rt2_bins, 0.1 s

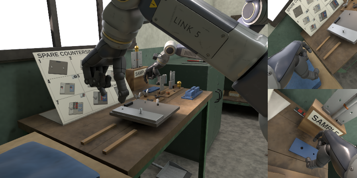R 571 -353 43, 1 0 -100, 94 -33 0, 40, tips 15 9 117, 15 85 118, 6 44 74, -10 40 67, -21 39 60. L 452 342 172, 0 0 -100, -88 47 0, 41, tips 15 -9 117, 15 -85 118, 6 -44 74, -10 -40 66, -21 -39 59. Base. Camera 241 707 296, 38 -89 -25, -92 -38 -4

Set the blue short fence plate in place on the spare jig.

0 129 130 122 127 130 131 149 128 128 128 128 128 128 128 128 128 128 128 128 128 128 128 128 128 128 128 128 128 147 128 128 128 128 128 128 128 128 128 128 128 128 128 128 128 128 128 128
